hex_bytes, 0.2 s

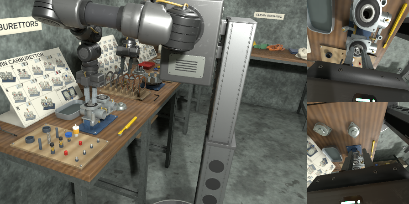R -119 379 1250, -8 94 -33, 97 0 -23, 28. L -241 441 1004, -1 100 0, 93 1 -36, 23. Base. Camera 1428, 3 40 92, 100 -6 0

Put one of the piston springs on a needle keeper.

800800800800800800BF68037FF807800800800C39800800800
